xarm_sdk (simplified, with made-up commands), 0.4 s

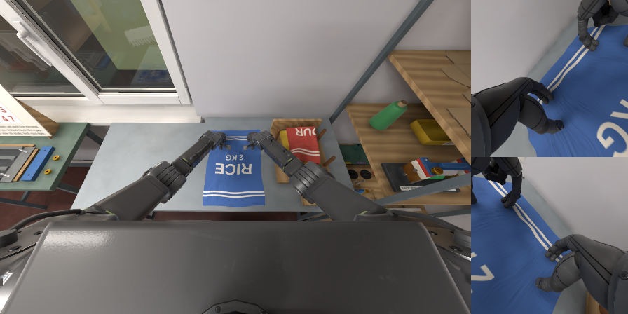R 595 -87 13, 0 0 -100, 98 22 0, 40, tips 13 13 104, 20 66 106, 6 65 105, -8 34 56, -18 33 50. L 594 74 13, 0 0 -100, -98 20 0, 40, tips 13 -13 105, 20 -66 105, 5 -67 105, -8 -34 56, -18 -33 50. Base. Head 0 62. Camera 116 0 761, 47 0 -88, 0 -100 0
right.set_servo_cartesian([595.1, -86.9, 12.9, 179.8, -0.2, 102.5])
right.set_gripper_position(427)
right.move_thumb(12.6, 12.6, 104.3)
right.move_index(19.7, 65.9, 105.6)
right.move_middle(6.0, 65.5, 105.5)
right.move_ring(-8.0, 33.9, 55.8)
right.move_little(-17.6, 32.6, 50.3)
left.set_servo_cartesian([594.5, 74.1, 12.8, 179.9, -0.2, -101.7])
left.set_gripper_position(425)
left.move_thumb(12.6, -13.3, 104.8)
left.move_index(20.0, -65.7, 105.4)
left.move_middle(5.4, -66.7, 105.0)
left.move_ring(-8.3, -33.9, 55.6)
left.move_little(-18.1, -33.0, 50.2)
base.move(0.0, 0.0, 0.0)
head.move(0.0, 61.9)

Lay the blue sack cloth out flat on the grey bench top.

right.set_servo_cartesian([576.7, -96.0, 51.5, 180.1, -0.2, 99.4])
right.set_gripper_position(430)
right.move_thumb(12.5, 12.1, 104.2)
right.move_index(19.7, 65.8, 105.1)
right.move_middle(4.9, 66.3, 104.6)
right.move_little(-17.4, 32.6, 50.4)
left.set_servo_cartesian([577.4, 81.6, 50.9, 180.1, 0.0, -99.6])
left.set_gripper_position(428)
left.move_thumb(12.7, -12.8, 104.7)
left.move_index(20.0, -66.0, 105.4)
left.move_middle(5.4, -66.5, 105.1)
left.move_ring(-8.3, -33.9, 55.7)
left.move_little(-17.9, -33.0, 50.2)
base.move(0.0, -0.1, 0.0)
